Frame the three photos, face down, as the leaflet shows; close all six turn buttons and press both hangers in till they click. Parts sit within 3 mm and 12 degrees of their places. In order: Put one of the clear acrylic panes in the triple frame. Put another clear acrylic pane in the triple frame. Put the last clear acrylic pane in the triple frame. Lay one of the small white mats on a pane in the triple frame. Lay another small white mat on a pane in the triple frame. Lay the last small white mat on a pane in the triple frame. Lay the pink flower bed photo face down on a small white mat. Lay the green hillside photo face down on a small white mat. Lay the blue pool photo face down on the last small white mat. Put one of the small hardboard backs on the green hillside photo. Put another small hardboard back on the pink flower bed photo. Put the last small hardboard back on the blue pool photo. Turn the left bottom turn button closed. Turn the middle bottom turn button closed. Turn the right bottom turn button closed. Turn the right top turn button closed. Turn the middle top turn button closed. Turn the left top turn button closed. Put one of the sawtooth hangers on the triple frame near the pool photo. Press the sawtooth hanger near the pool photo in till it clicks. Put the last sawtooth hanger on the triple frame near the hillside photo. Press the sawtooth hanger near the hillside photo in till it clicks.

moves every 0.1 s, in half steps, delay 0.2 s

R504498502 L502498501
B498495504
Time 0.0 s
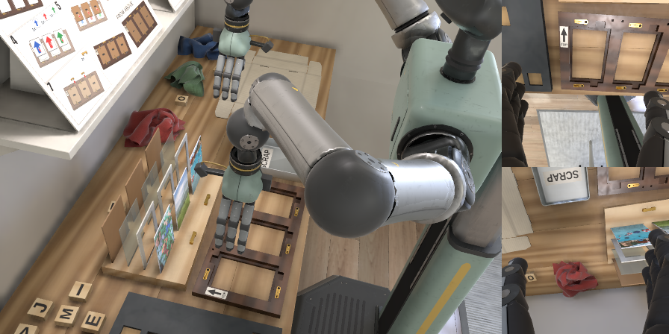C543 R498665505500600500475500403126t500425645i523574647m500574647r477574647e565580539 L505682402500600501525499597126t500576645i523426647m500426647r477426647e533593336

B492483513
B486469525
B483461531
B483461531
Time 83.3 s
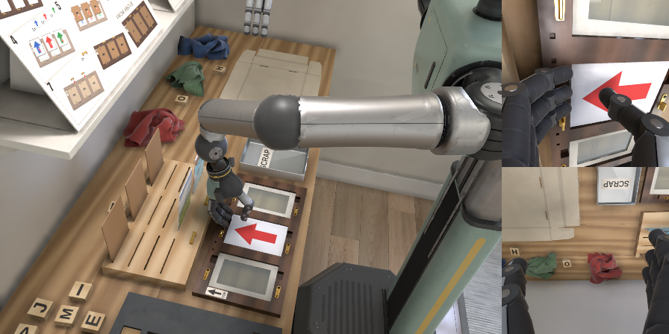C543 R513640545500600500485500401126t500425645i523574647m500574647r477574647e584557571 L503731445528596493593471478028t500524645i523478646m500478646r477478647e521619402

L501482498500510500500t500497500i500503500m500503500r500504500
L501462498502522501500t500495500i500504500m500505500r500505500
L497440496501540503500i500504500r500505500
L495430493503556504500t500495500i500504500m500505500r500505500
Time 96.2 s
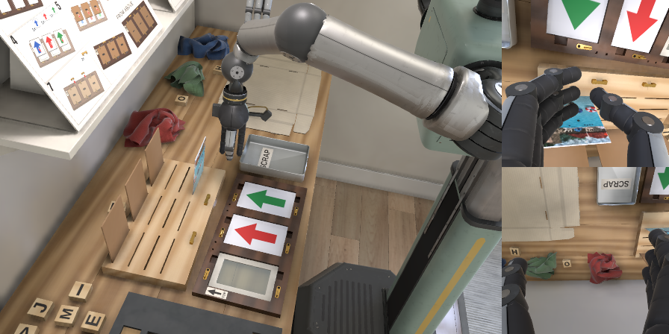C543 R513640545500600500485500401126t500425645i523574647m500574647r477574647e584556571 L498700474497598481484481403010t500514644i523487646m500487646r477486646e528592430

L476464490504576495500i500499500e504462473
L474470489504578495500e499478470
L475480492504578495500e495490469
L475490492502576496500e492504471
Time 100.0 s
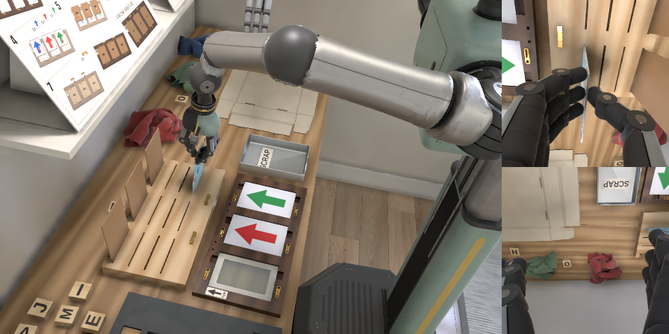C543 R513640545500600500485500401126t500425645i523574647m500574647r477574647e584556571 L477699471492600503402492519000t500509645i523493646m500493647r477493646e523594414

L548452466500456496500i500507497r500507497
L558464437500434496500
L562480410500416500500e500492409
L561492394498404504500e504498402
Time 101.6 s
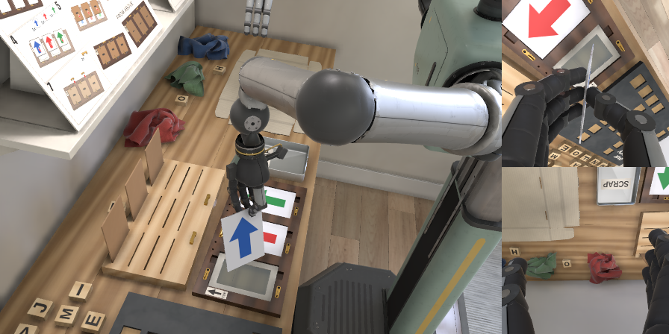C543 R514640544500600500485500401126t500425645i523574647m500574647r477574647e584557571 L512691414514598485565480426000t500508644i523493646m500493646r477493646e531586367

L490530511481466480500
L496518509488482488500
hold
L504498497500500500500
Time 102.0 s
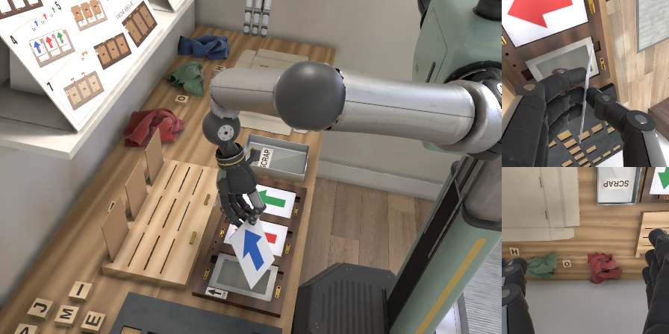C543 R513640545500600500485500401126t500425645i523574647m500574647r477574647e584557571 L510698415533592478578461451000t500508644i523493646m500493646r477493646e525591381

Lm500509496r500507498
hold
L500500500
hold
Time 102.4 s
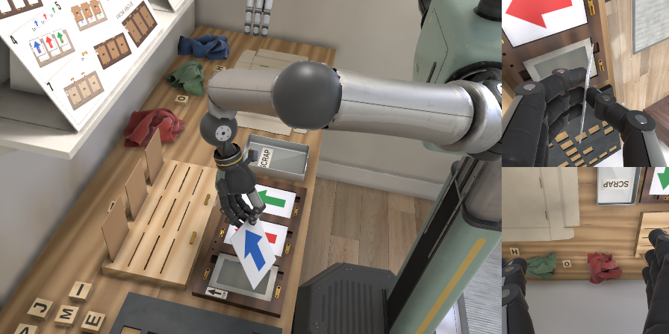C543 R514640544500600500485500401126t500425645i523574647m500574647r477574647e584557571 L511698414533592479578461451000t500508644i523493646m500493646r477493646e525591381

L500500500
L502500501
hold
hold
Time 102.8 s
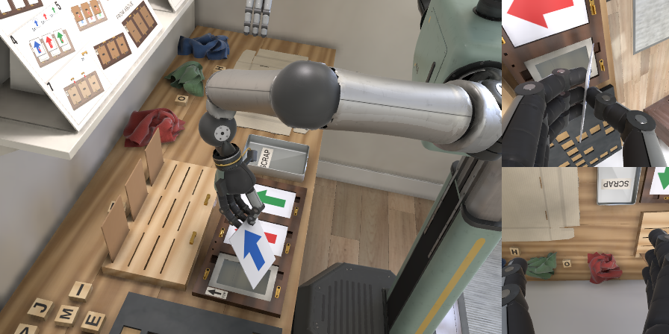C543 R513640545500600500485500401126t500425645i523574647m500574647r477574647e584557571 L510698415533592478578461451000t500508644i523493646m500493646r477493646e525591381

hold
L503506499
L505516498499500502500
L507526499498500504500
L510528498
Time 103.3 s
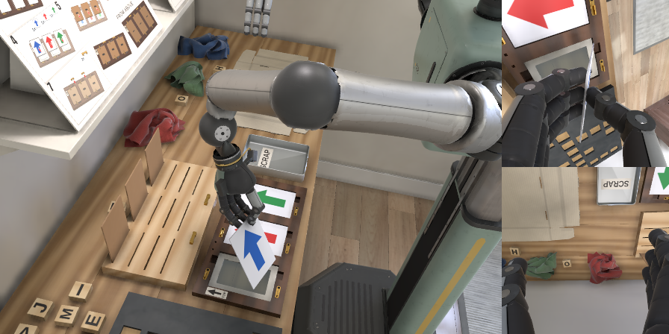C543 R513640545500600500485500401126t500425645i523574647m500574647r477574647e584557571 L510699415533592478578461451000t500508644i523493646m500493646r477493646e525592381

L506524496499494502500
L502516492500488500500
L500508487500478500500
L498504481501470498500
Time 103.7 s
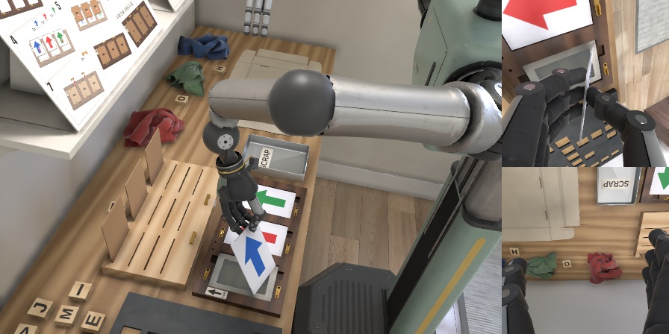C543 R513640545500600500485500401126t500425645i523574647m500574647r477574647e584557571 L511705414532592478580462454000t500508644i523493646m500493646r477493646e524596381

L497502479499466497500
L498502481499468497500
L500502487499478497500
L500502491499488497500e499502502
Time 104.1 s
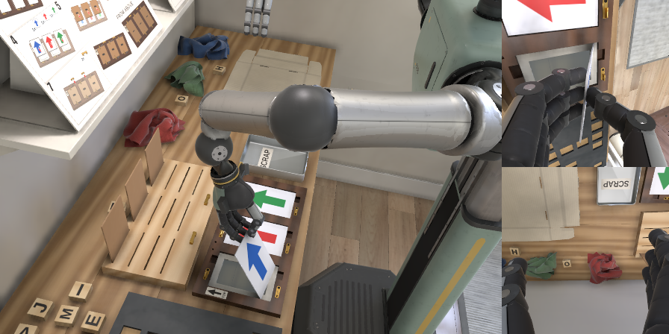C543 R513640545500600500485500401126t500425645i523574647m500574647r477574647e584557571 L511706411537592485587460470000t500508644i523493646m500493646r477493646e525598376

hold
Lt500488494i500506498r500507497
hold
hold
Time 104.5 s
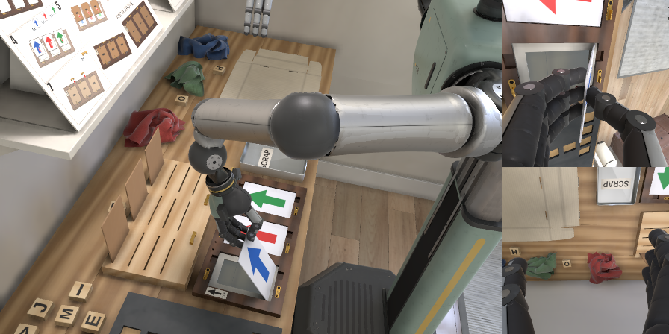C543 R513640545500600500485500401126t500425645i523574647m500574647r477574647e584557571 L510707410540591488589459480000t500508644i523493646m500493646r477493646e525599374

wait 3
L503498499
hold
hold
L501504498502498501500t500494498i500503499m500505498r500504499
L497512501504500502500t500501500i500501500m500501500r500501500
L487526503505500504500i500499500m500499500r500499500
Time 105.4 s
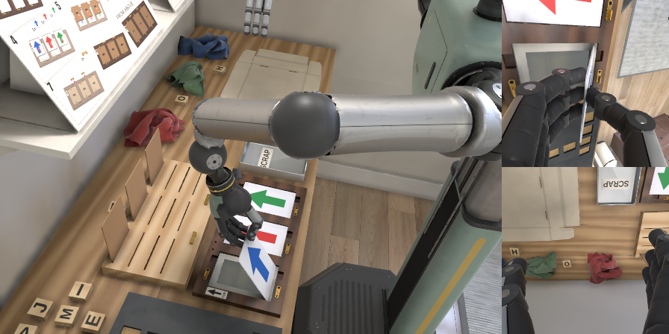C543 R513640545500600500485500401126t500425645i523574647m500574647r477574647e584557571 L510707409540591489589459480000t500508644i523493646m500493646r477493646e526599374

L479538506505500507500
L475550506505500509500t500501500i500499500m500499500r500499500
L472558506504500511500i500499500m500499500r500498500
L479562506503500513500t500505500i500495500m500495500r500495500
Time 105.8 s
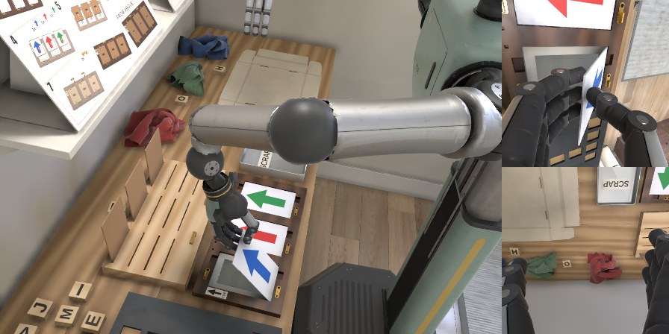C543 R513640545500600500485500401126t500425645i523574647m500574647r477574647e584557571 L506713410536593492590463479000t500510644i523492647m500492647r477492647e525604375

L485562504503500513500t500510500i500490499m500490499r500490499e496550505
L487554505t500516500i500486499m500486499r500486499e498546513
L485542504t500517500i500488499m500487499r500489500e495536520
Re496504494 L481522506501500503500t500512500i500494500m500494500r500495500e495522524
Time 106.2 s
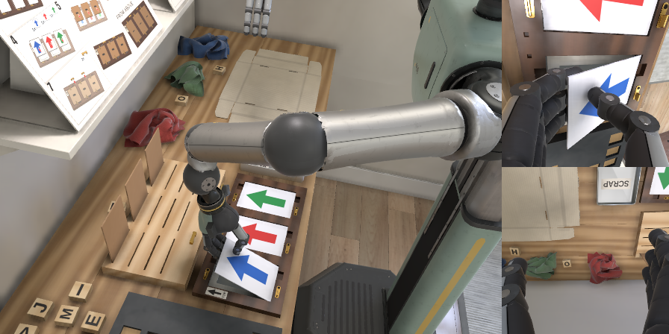C543 R513640545500600500485500401126t500425645i523574647m500574647r477574647e584556571 L501726412529595494593470478012t500515644i523485646m500485647r477485646e524613377

L479504506t500503500i500499500m500499500
L482500505t500498500r500501500
L491504500t500496500
hold
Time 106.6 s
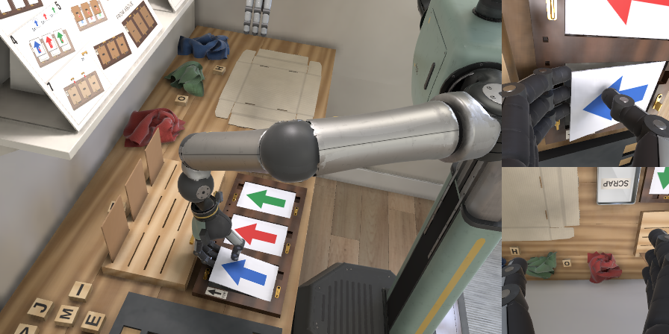C543 R513640545500600500485500401126t500425645i523574647m500574647r477574647e584556570 L497730413528596494593471478033t500528645i523477646m500477646r477477646e523616380

L500498500
hold
hold
L503480504500510500500t500499500r500501500
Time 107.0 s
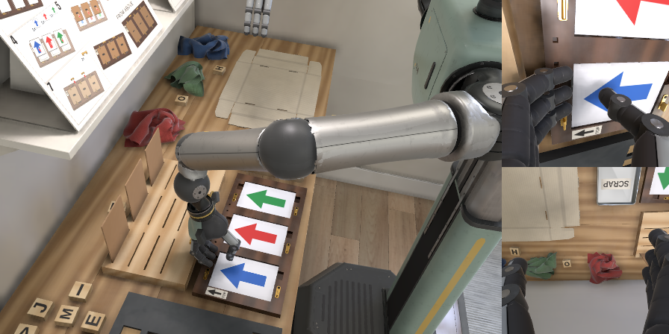C543 R513640545500600500485500401126t500425645i523574647m500574647r477574647e584556571 L495731413528596494593471478028t500524645i523478646m500478646r477478646e523616382

L504462511500522500500t500496500i500504500m500504500r500504500
L499442524498540499500
L494430535497556496500t500496500r500504500
L482436551497568496500t500496500i500504500m500504500r500504500
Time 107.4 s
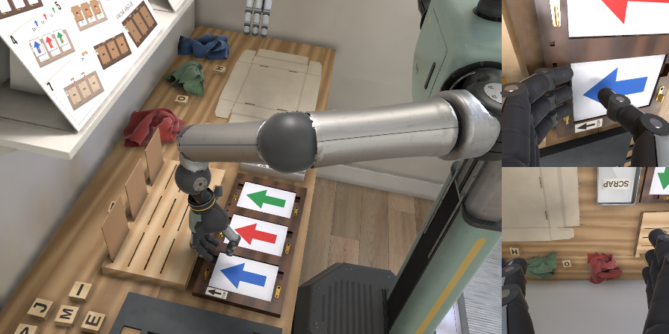C543 R513640544500600500485500401126t500425645i523574647m500574647r477574647e584556571 L495724415527596489588471463024t500521645i523480646m500480646r477481646e522611384

L472446562497574496500t500496500i500504500m500504500r500504500e495458606
L467456566497576496500t500499500i500501500m500501500r500500501e502464614
L465458567496578498500t500497499i500501500m500501500r500502500e509472614
L467462568496578498500t500500501r500501500e515476601
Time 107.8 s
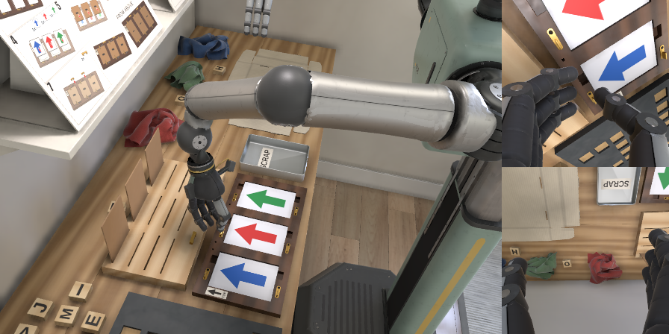C543 R513640545500600500485500401126t500425645i523574647m500574647r477574647e584556570 L489712428519595475557468424016t500518645i523484646m500484646r477484647e521601404

L465460567498578499500t500498499
L466462566498578499500t500493498i500503499m500503499r500504498e519484574
L466462566496578500500t500499500i500500501m500500501r500501500e520488563
L466462566496578503500t500499500i500500501m500500501r500501500e516492550
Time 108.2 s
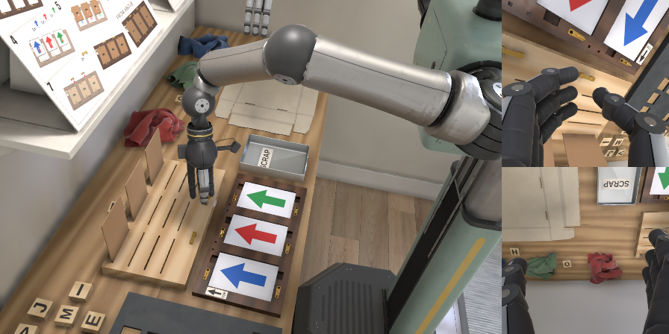C543 R514640545500600500485500401126t500425645i523574647m500574647r477574647e584556571 L481704443502594466505466406014t500516644i523484646m500484646r477485646e525596422

L466460566497578501500t500495498i500502499m500503499r500503499e513492533
L465462563497578501500t500501501i500501500m500501500r500499500e509494522
L465464563496578503500t500502501e506496514
L465472563498578504500e501500503
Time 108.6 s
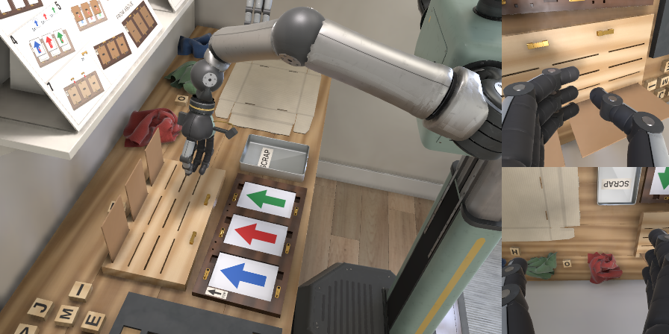C543 R513640545500600500485500401126t500425645i523574647m500574647r477574647e584556571 L472696457482593468453463420009t500512643i523486646m500486646r477488646e528593430

L463480562499578502500e496508494
L462490559499576502500e494516490
L459496560500578504500e494512490
L459500560500578504500e492520489
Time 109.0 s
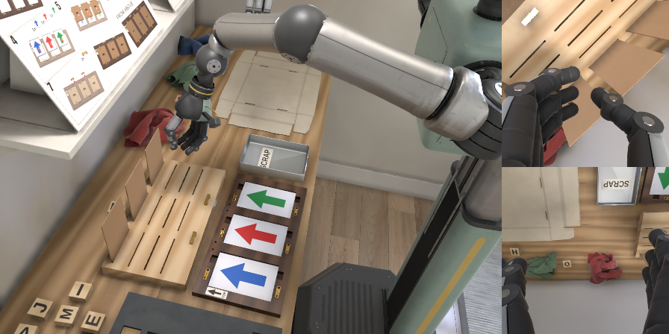C543 R514640545500600500485500401126t500425645i523574647m500574647r477574647e584556570 L464691472465592482418461459013t500516645i523485647m500485647r477486646e527593429

L458502558501576503500e493522492
L456508550501562503500e496532503
L456514539501548503500e498542513
L466518524501528503500e500546518
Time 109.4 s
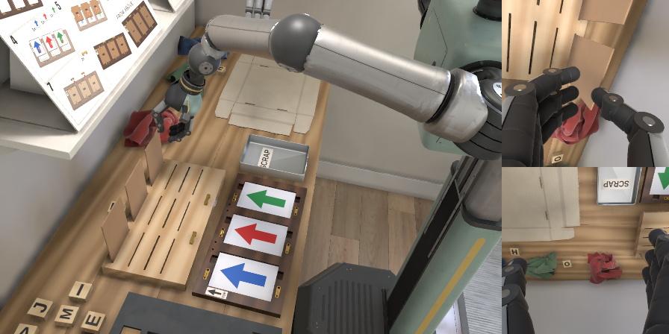C543 R513640545500600500485500401126t500425645i523574647m500574647r477574647e584556571 L454692485459591503409459506013t500516645i523485647m500485647r477486646e526597428

L477516511502512501500e503538517
Le503524513
L501500498
hold
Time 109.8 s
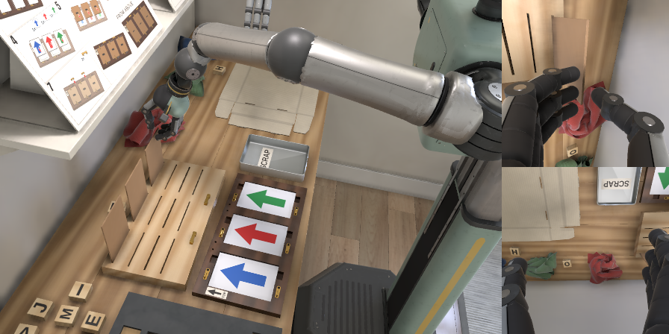C543 R513640545500600500485500401126t500425645i523574647m500574647r477574647e584557571 L448696489459591508411458518013t500516645i523485647m500485647r477486646e526604431

hold
L502498496
hold
L502504496
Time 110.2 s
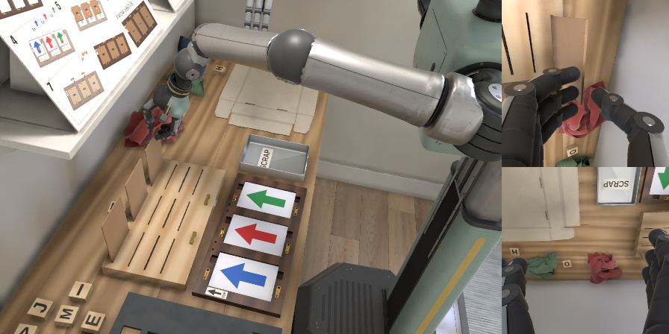C543 R513640545500600500485500401126t500425645i523574647m500574647r477574647e584557570 L448696489459591509411458518013t500516645i523485647m500485647r477486646e526604431

L502514496
L502522496
L501528498
L501524498
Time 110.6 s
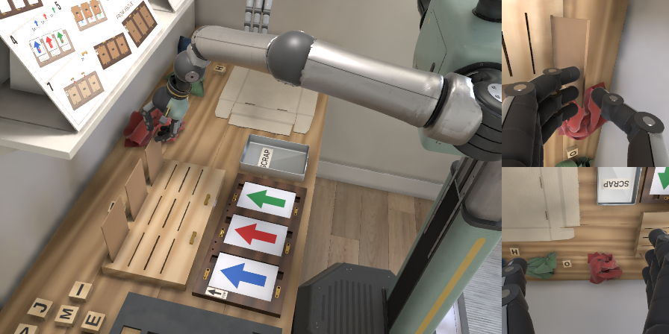C543 R513640545500600500485500401126t500425645i523574647m500574647r477574647e584557570 L448699489459591509411458518013t500516645i523485647m500485647r477486646e527606431

L504518497e501530507
L502508496e502524505
Le502514505
Re493502496
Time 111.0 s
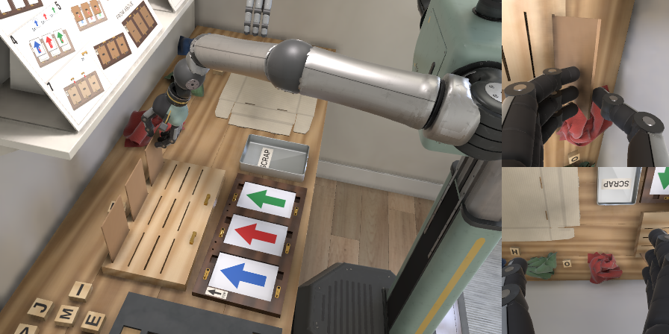C543 R513640545500600500485500401126t500425645i523574647m500574647r477574647e584556571 L447703489459591508411458518013t500516645i523485647m500485647r477486646e527611432

hold
hold
Lt500497500i500503500m500503500r500502500
Lt500496500i500505500m500505500r500504500
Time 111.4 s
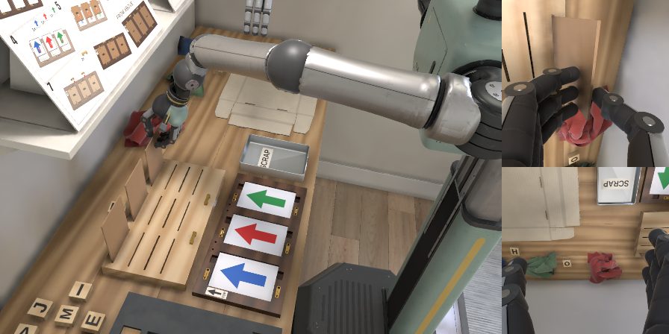C543 R514640545500600500485500401126t500425645i523574647m500574647r477574647e584556571 L447703489459591509411458518013t500516645i523485647m500485647r477486646e527611432

Lt500496500m500505500
Lt500496500i500505500m500505500r500504500
Lt500496500i500505500m500505500r500504500
Lt500501500i500505500m500505500r500504500
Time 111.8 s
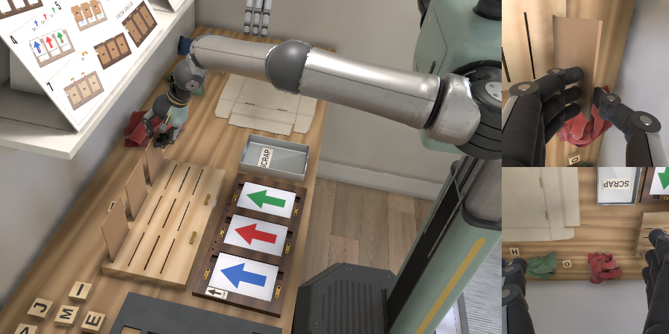C543 R513640545500600500485500401126t500425645i523574647m500574647r477574647e584556571 L447703489459591509411458518005t500512645i523490647m500490647r477490646e527610432

Lt500501500i500500499m500500499r500504501
Li500499499r500502500
Lt500492497i500504498m500504498r500501499
Lt500486495i500507498m500507498r500504498
Lt500483493i500510497m500510497r500506497
Lr500507497
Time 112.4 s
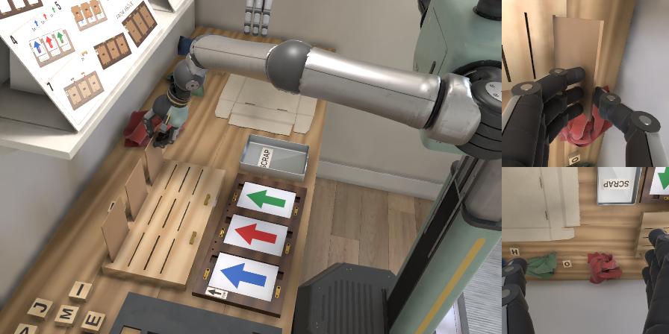C543 R513640545500600500485500401126t500425645i523574647m500574647r477574647e584556571 L447703489459591509411458518002t500512645i523492646m500492646r477492647e527610432

L504494497
L504488497
L509476495
L520464492
L541458489
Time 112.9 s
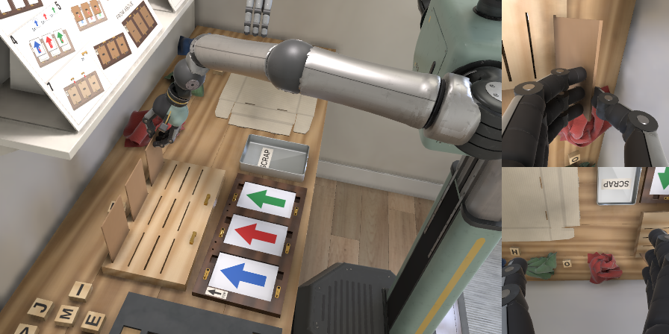C543 R513640545500600500485500401126t500425645i523574647m500574647r477574647e584556571 L448702489459591508411458518001t500511645i523492647m500492646r477492646e526609431

L567458486502498501500
L594466481500494500500
L617478479498490499500t500489495i500509496m500510496r500508497
L629490483499488497500
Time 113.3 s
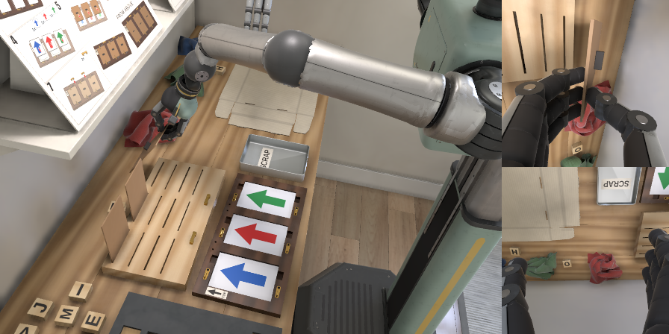C543 R513640545500600500485500401126t500425645i523574647m500574647r477574647e584556571 L458693487458591509411458516000t500508644i523493647m500493647r477492646e524598420

L637496485499486497500
L636498482499484497500
L638500483499484497500e506482514
L635504484499484497500e515466537
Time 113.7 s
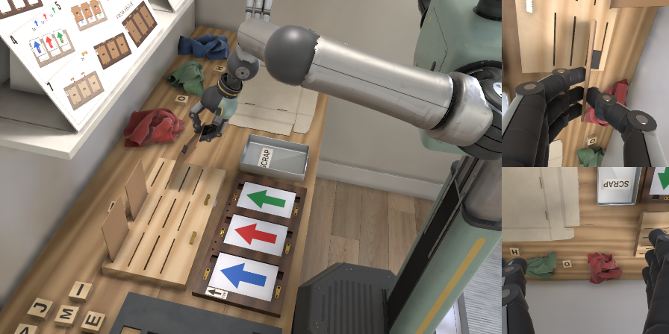C543 R514640545500600500485500401126t500425645i523574647m500574647r477574647e584556571 L486691483459591504409458508000t500508644i523493647m500493647r477492646e523594414

L631510482499484497500e523460553
L622520482497484496500e524470561
L608530484497486496500e524484565
L586532489499488497500e517504555
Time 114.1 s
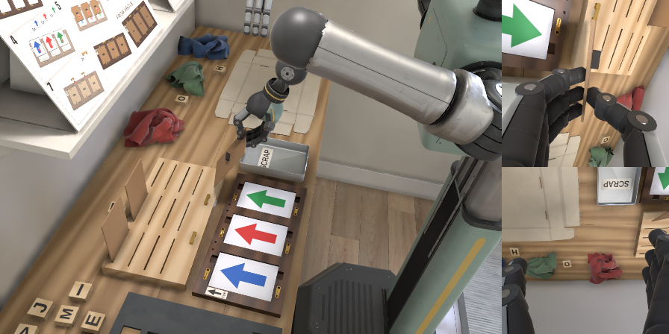C543 R514640545500600500485500401126t500425645i523574647m500574647r477574647e584556570 L514693480459591500409459498000t500508644i523493647m500493647r477492646e528586424

L558522491e508512533
L535512493501496498500e505510518
Lt500490495m500510495e501506507
hold
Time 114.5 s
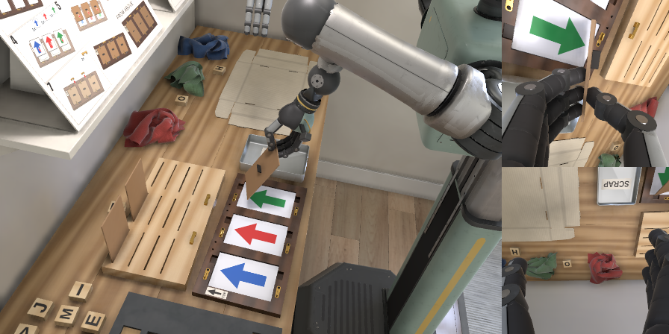C543 R513640545500600500485500401126t500425645i523574647m500574647r477574647e584556570 L530699478461592496409460492000t500508644i523493647m500493647r477492646e530587432

hold
hold
L503508499498500499500
L502516501498498499500
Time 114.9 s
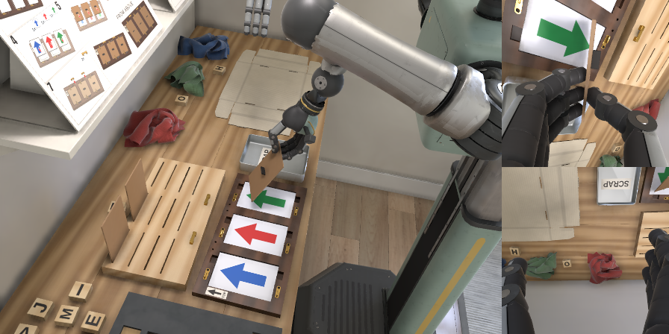C543 R513640545500600500485500401126t500425645i523574647m500574647r477574647e584556570 L531699478461592496408461491000t500509644i523494646m500493646r477493646e530587432

L502522501
L501526498
L498522495500504500500
L498514490499512502500
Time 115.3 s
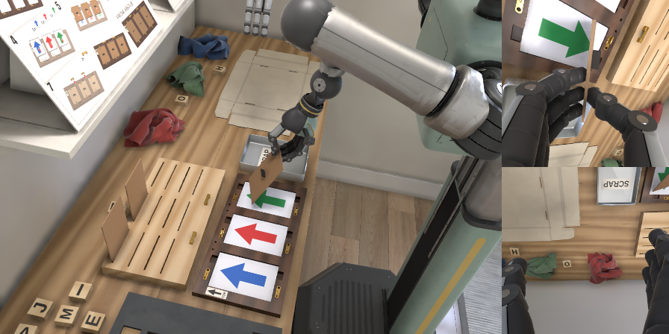C543 R513640545500600500485500401126t500425645i523574647m500574647r477574647e584556570 L531703478462592495408461490000t500509644i523494646m500493646r477493646e530591434

L498506486499522502500
L498502481501530503500
L497500479501532503500
L499502479501530503500
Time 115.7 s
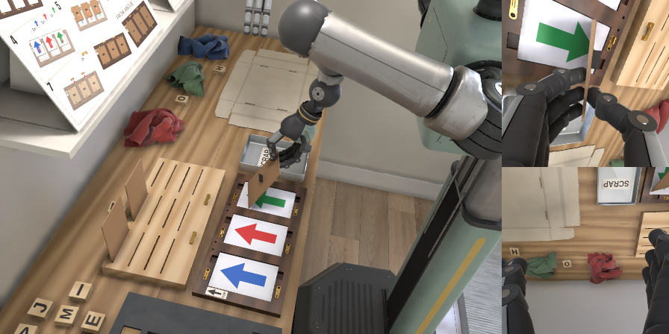C543 R513640545500600500485500401126t500425645i523574647m500574647r477574647e584556570 L530706476461592499408461501000t500509644i523494646m500493646r477493646e529591431

L501502485501522503500
L500500491501514503500
L503500495t500490496i500509496m500510495
hold
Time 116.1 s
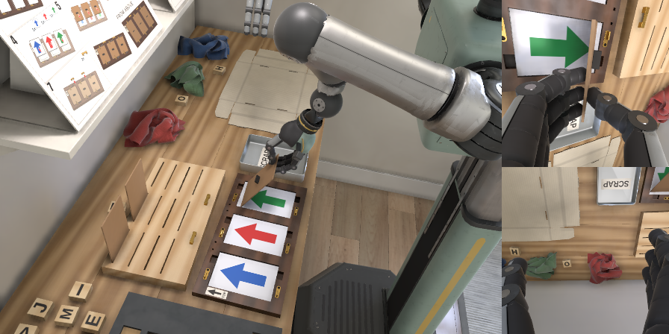C543 R513640545500600500485500401126t500425645i523574647m500574647r477574647e584556570 L529707473459591507411459518000t500509644i523494646m500493646r477493646e527590426

hold
L501498498
L501500498t500493497i500506497m500508496r500505497
L505504498500502500500t500497499i500502499m500503499r500502499
L513510497t500501500i500499500m500499500r500499500
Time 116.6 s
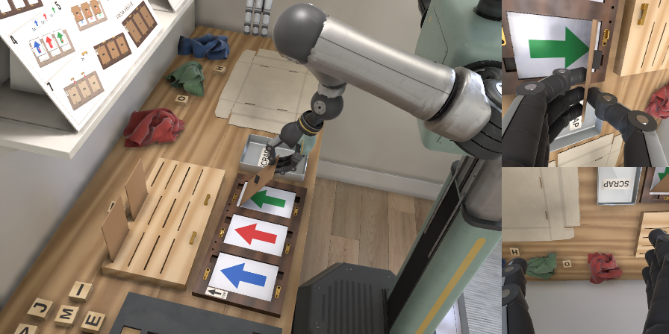C543 R513640545500600500485500401126t500425645i523574647m500574647r477574647e584556570 L529707473459591508411458520000t500509644i523494646m500494646r477493646e527590425

L523524494501502498500
L530538493500502496500t500501500i500499500m500499500r500499500
L531550491499502493500t500501500m500499500r500499500e497538512
L531556491499500493500t500503500i500498500m500497500r500497500
